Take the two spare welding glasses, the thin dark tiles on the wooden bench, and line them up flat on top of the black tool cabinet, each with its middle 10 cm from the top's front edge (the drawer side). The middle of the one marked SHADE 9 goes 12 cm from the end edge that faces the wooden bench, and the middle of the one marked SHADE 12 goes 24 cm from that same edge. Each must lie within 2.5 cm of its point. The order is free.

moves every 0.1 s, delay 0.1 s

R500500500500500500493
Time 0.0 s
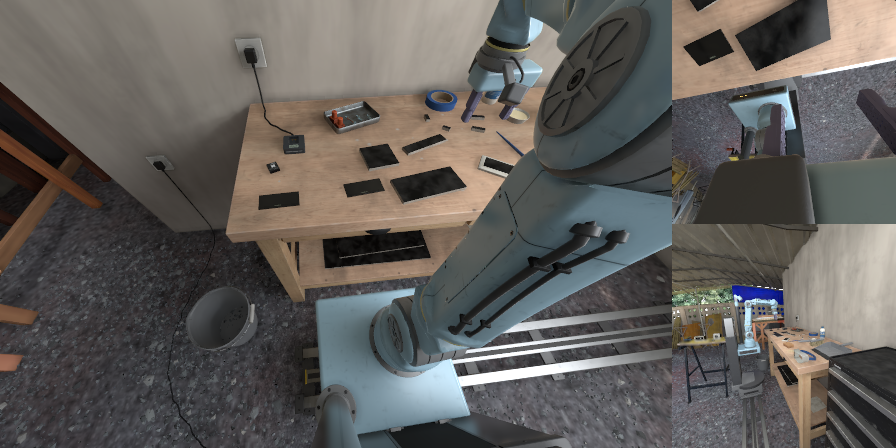C557 R568566356499600500599501512072e545514278 E493557

R496501499500498500500
R489503498500495500500
R477506497500490500500
R463509495500484500500
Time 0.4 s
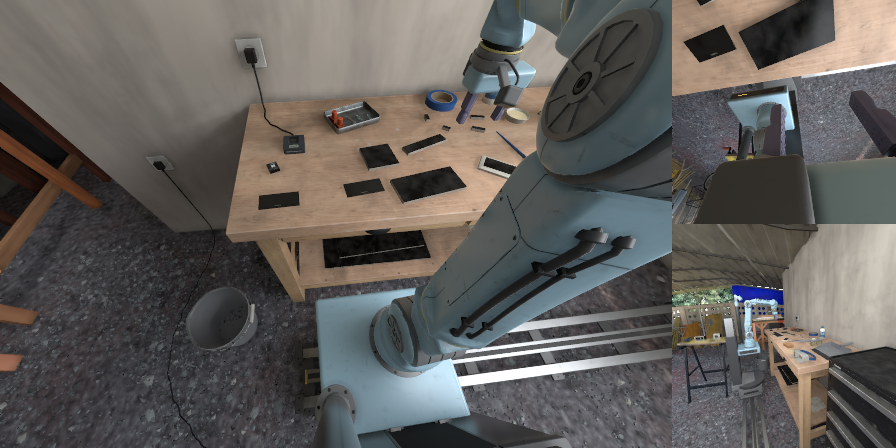C557 R563567355499600500598501520065e544514276 E493557

R452511492500479500500
R446513491500475500500
R444514491500474500500
R443514491500475500500
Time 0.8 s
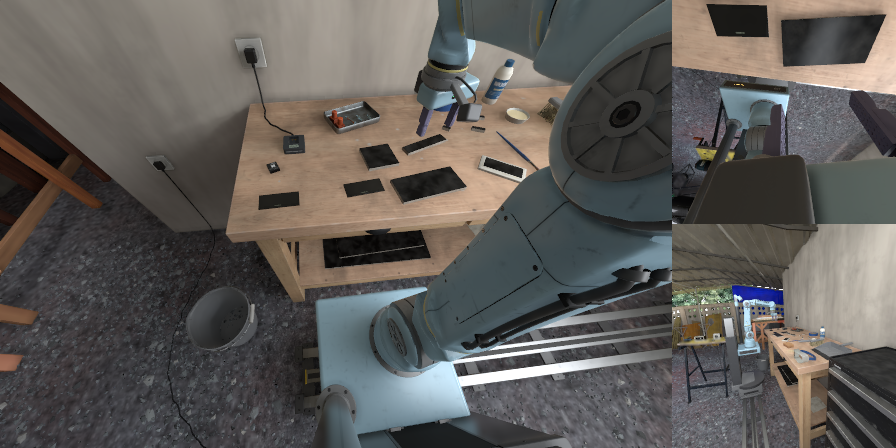C557 R540573352500600500585500553065e544513271 E493557

R441515491500474500500
R442515491500474500500
R443516491500475501500
R444517491500475501500
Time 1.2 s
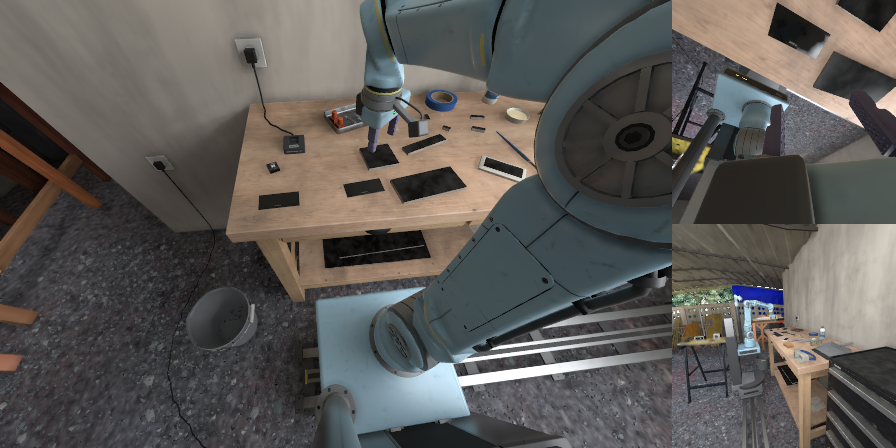C557 R515580348500600500558500581065e541513273 E493557

R444519491500474500500
R445520491500474500500
R446521491500475501500
R446523491500475501500
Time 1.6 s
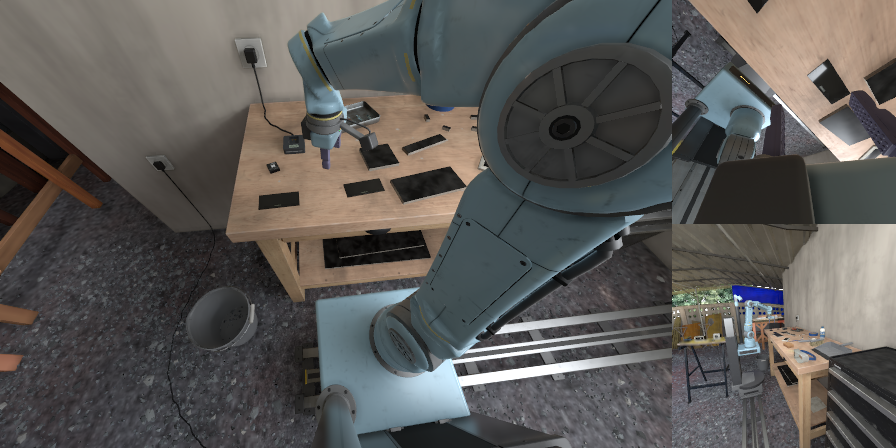C557 R490589344500600500521500598065e534514280 E493557

R448527492500476500500
R450530493500479500500
R456534494500484501500
R466536495500490501500
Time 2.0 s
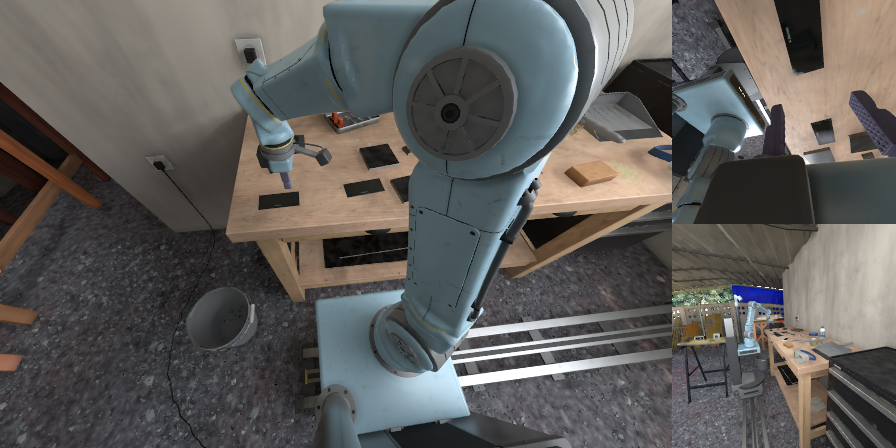C557 R469602341501600500490500599065e522518290 E493557

R478533497500495501500
R490524499
R498512500
hold
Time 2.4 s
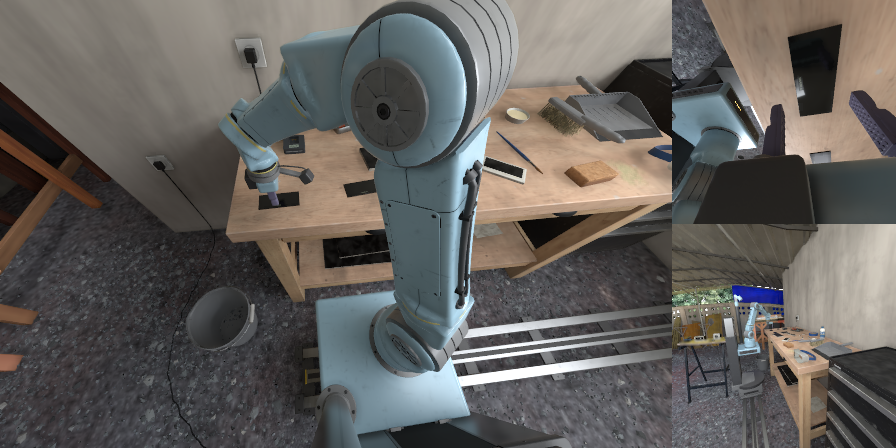C557 R462612340500600500485500599065e516521295 E493557

R500501501
R500500501
hold
E490491
E467472
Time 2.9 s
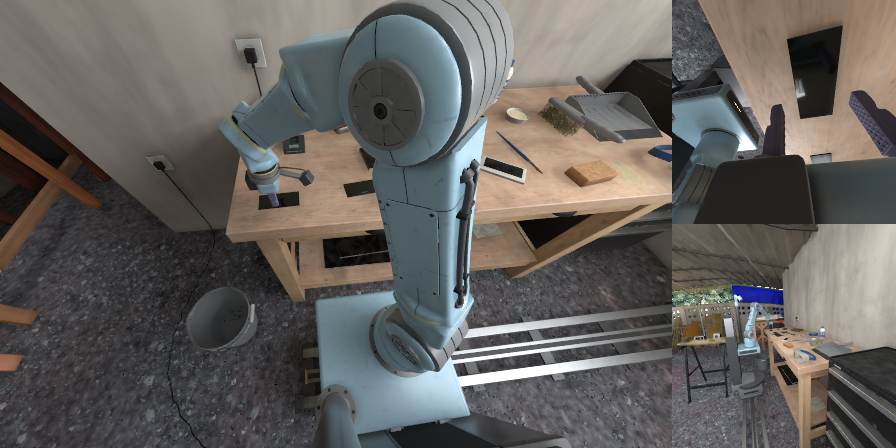C557 R461613340500600500484500599065e515521295 E493556

E441450
E427438
E435445
hold
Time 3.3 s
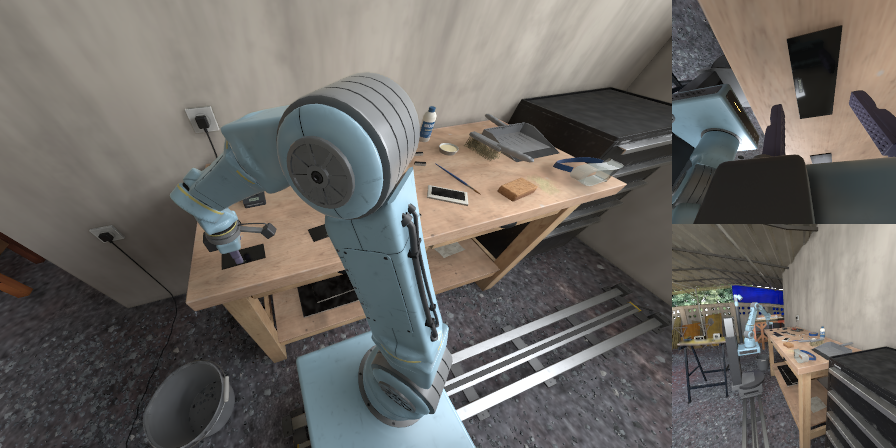C544 R434617323500600500459500591065e498525293 E477543

hold
hold
hold
hold
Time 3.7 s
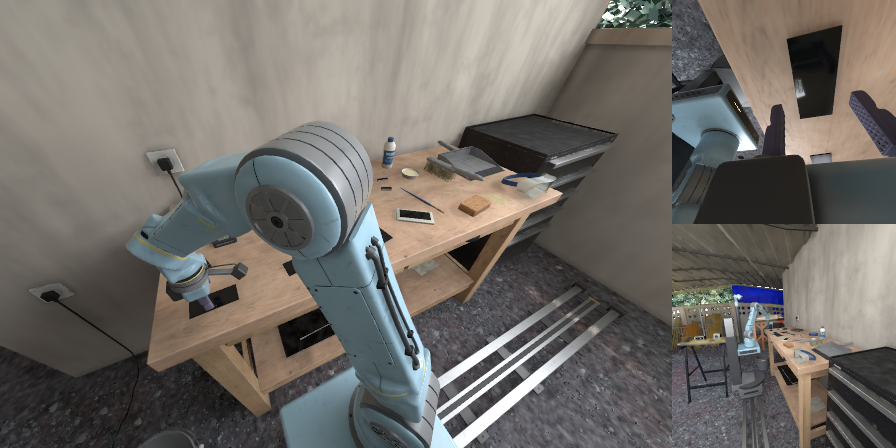C540 R428618318500600500453500588065e494527293 E474540

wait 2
R502507503
R503514506
R502518505
R501519501
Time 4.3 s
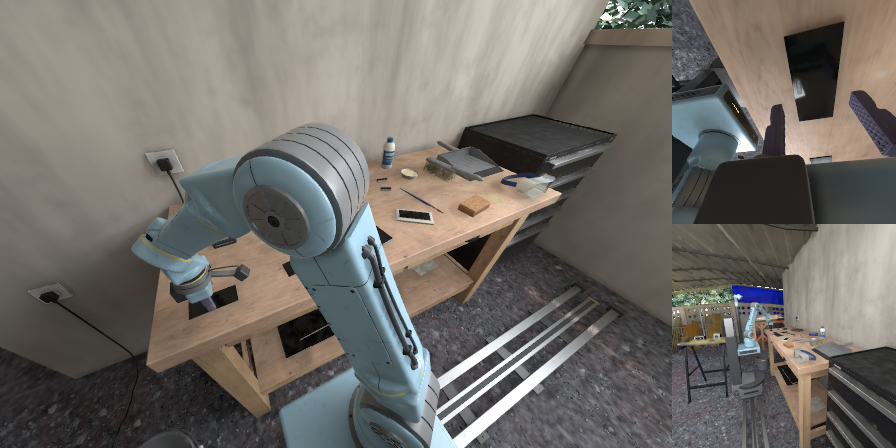C540 R429622319500600500453500588065e492528294 E474540

R500516500
R499511500
R500506500
hold
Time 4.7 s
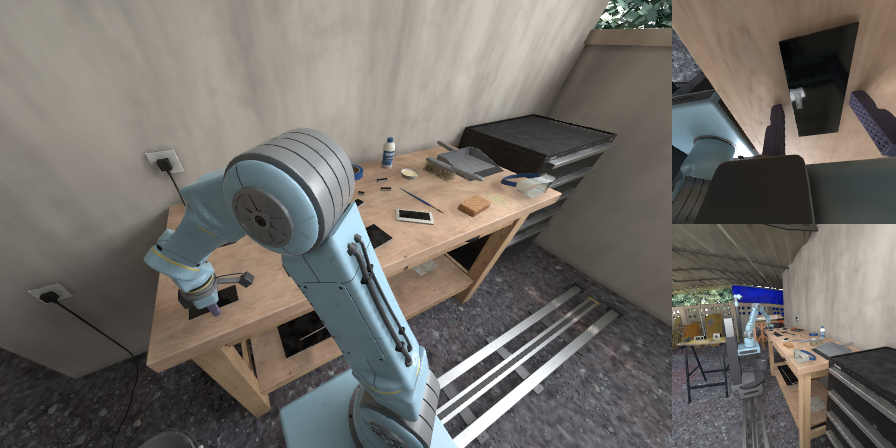C540 R429628320500600500453500588065e490529296 E474540

hold
R500503500500500500460
R500503500500500500460
R500503500500500500460
R500503500500500500460
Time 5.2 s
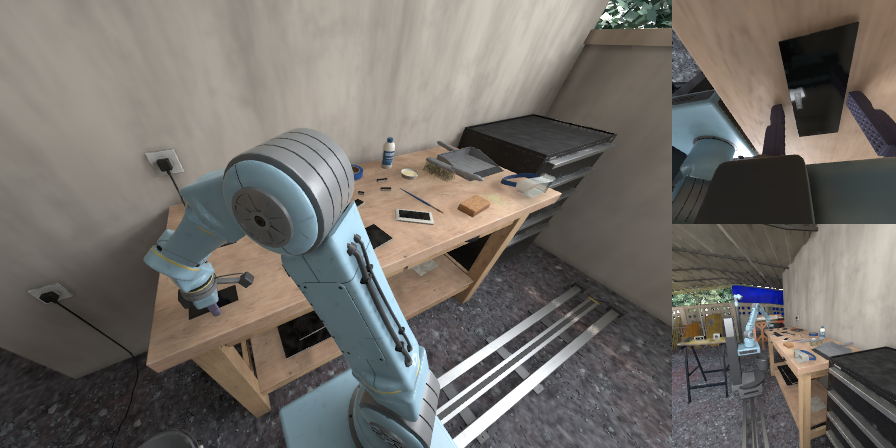C540 R429628320500600500453500588052e490529296 E474540

R500503500500500500490
R500503500500500500490
R500500500500500500490
R500493500
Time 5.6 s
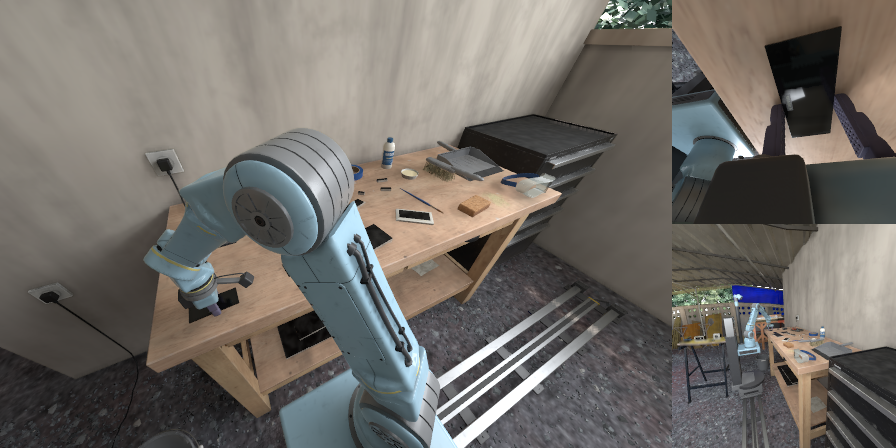C540 R429628319500600500453500588050e490529295 E474540

R500479500
R501463500
R504452504500504500500
R511448511500510500500
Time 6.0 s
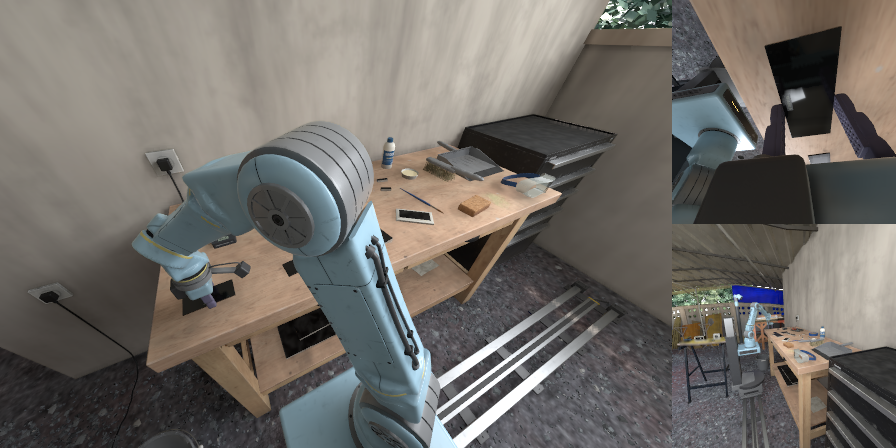C540 R430613320500600500455500589050e497525292 E474540

R520451520500517500500
R528461528500525499500
R533471534500530499500
R537479538500531500500
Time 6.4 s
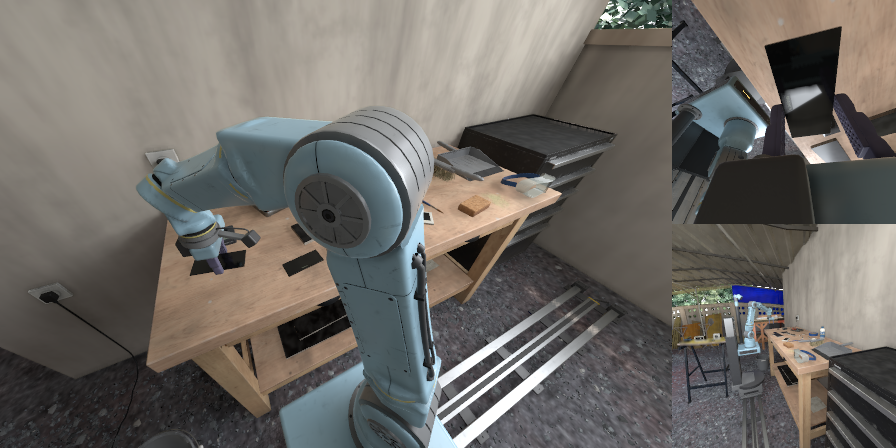C540 R441596331500600500489500599050e507522289 E474540

R539485540500532500500
R539490539500531500500
R540493540500531499500
R541496541500532499500
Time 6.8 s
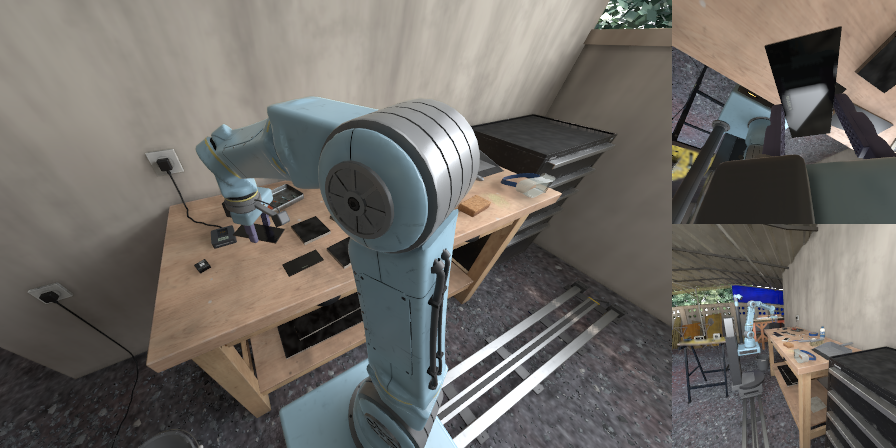C540 R459590349500600500537500593050e513521290 E474540

R540499540500532500500
R540500540500531500500
R539500539501530500500
R535500536500528499500
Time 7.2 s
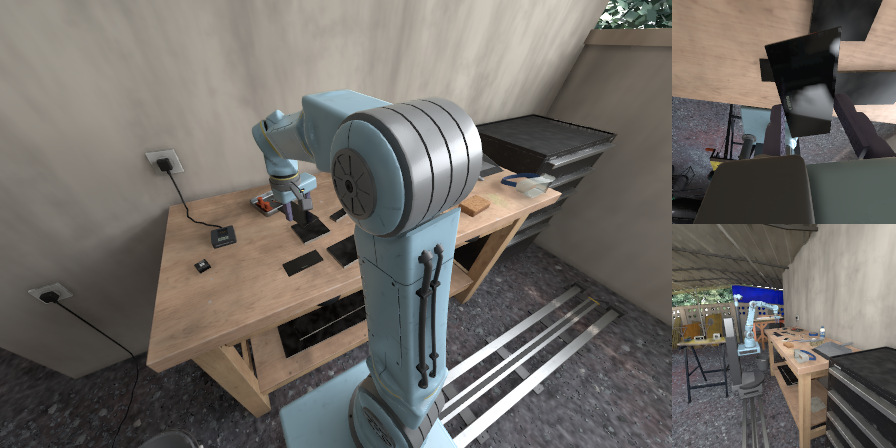C540 R477590366499600500575500566050e514522295 E474540

R529500529500523499500e494504512
R519501519500515500500
R509500509501507500500
R505500504
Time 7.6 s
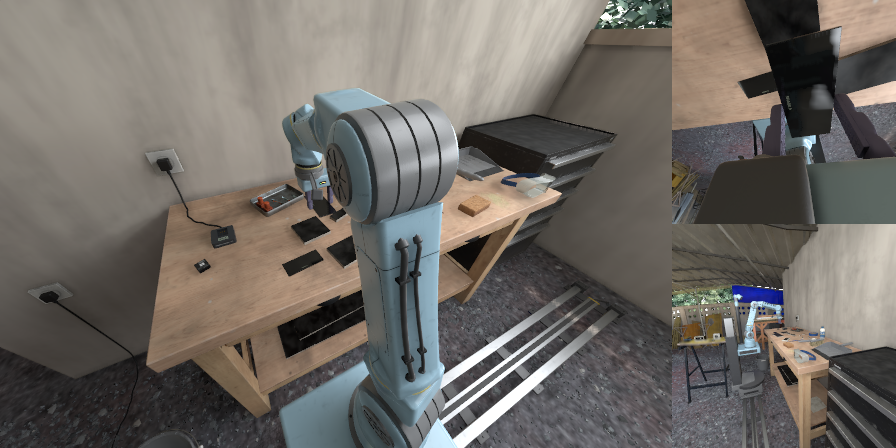C540 R486590375500600500590500545050e512523299 E474540

R501500501500500500500
hold
hold
B500499500
B500496500
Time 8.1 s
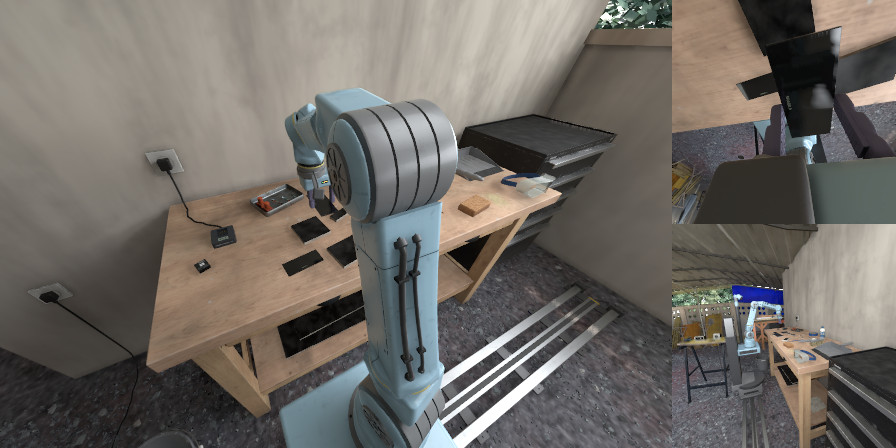C540 R486590375500600500590500544050e512523300 E474540

B500493500
B500489500
B500484500
B499480500
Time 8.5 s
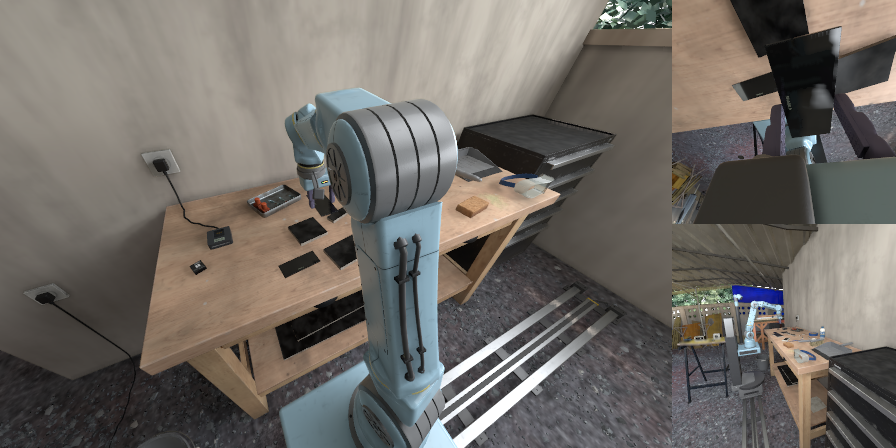C540 R486590375500600500590500545050e512523300 E474540

B499476499
B500473499
B500469500
B500466500
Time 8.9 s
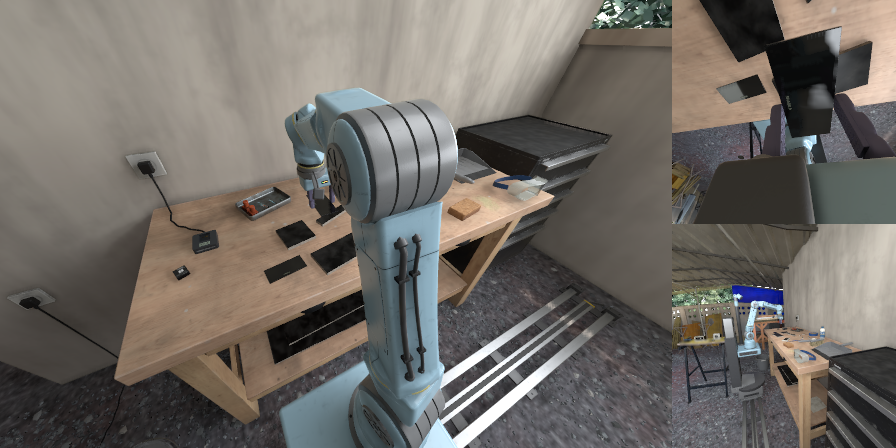C540 R486590375500600500590500545050e512523300 E474540

B499463499
B499459499
B500456499
B500453499
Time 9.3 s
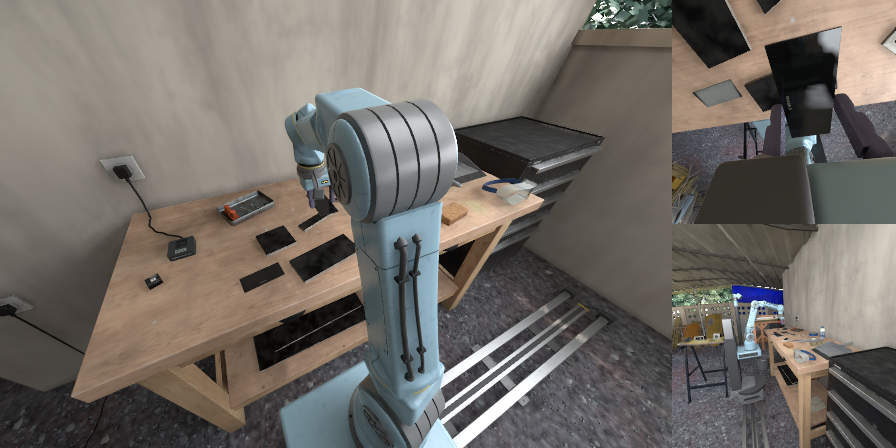C541 R486590375500600500590500545050e512523299 E474540

B499449499
B499447500
B500444500
B500442499
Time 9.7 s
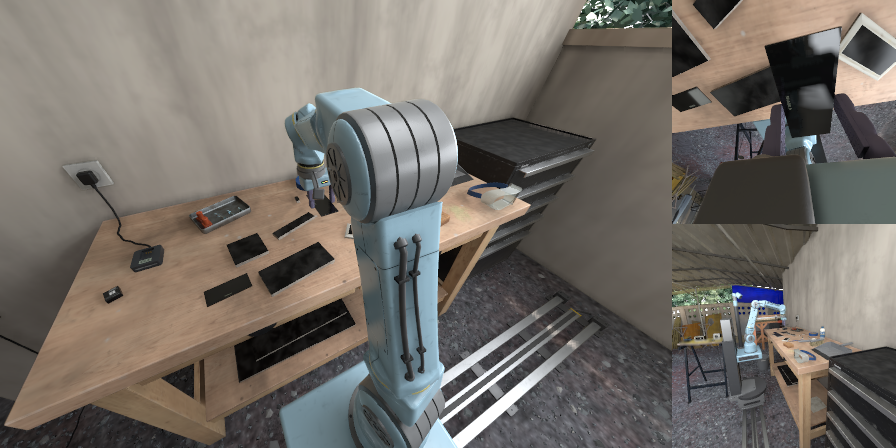C540 R486590375500600500590500545050e512523299 E474540

B499439499
B499437499
B500435499
B500434499
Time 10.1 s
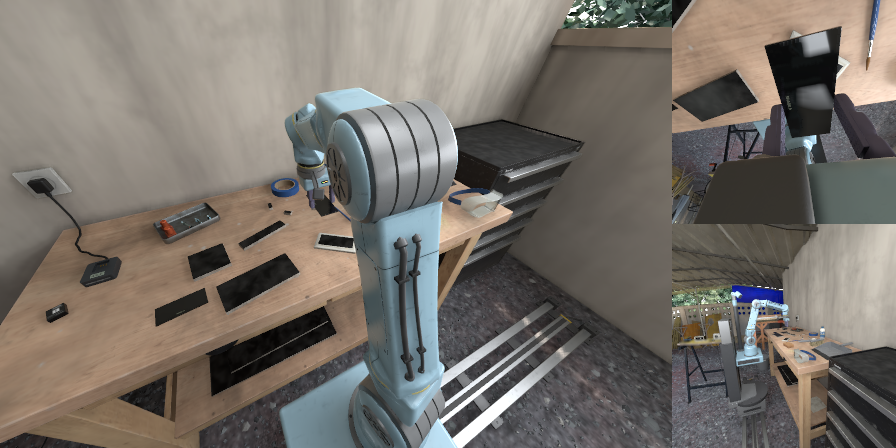C540 R486590375500600500590500545050e512523299 E473540

B499432499
B499431499
B500429499
B500429499
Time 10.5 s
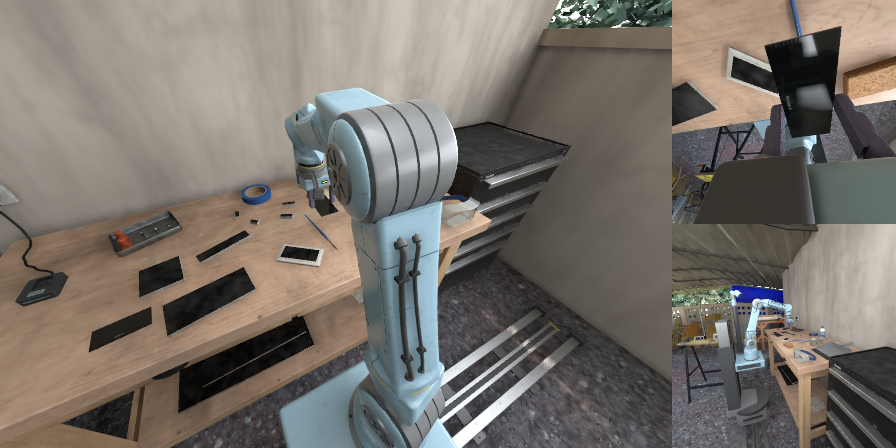C540 R486590375500600500590500545050e512523299 E474540

B500428499
B500428499
B500426499
B500426499
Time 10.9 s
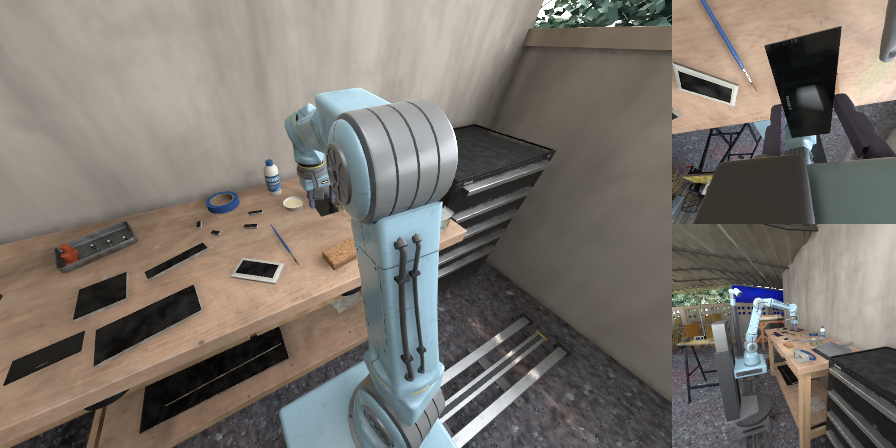C540 R486590375500600500590500545050e512523300 E474540

B500427499
B500429498
B500429498
B500429499
